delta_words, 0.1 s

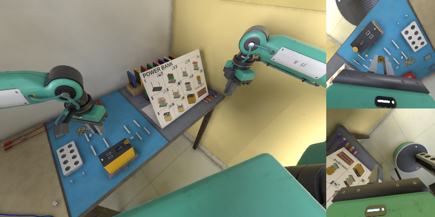R 285 346 426, 0 100 0, 20 0 -98, 11. L -240 391 256, 0 100 0, -98 0 20, 18. Base. Camera 558, 0 73 68, 100 0 0

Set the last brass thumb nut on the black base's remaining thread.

R right 0 L right 3 near 15 ccw 9 close 18 B500500500
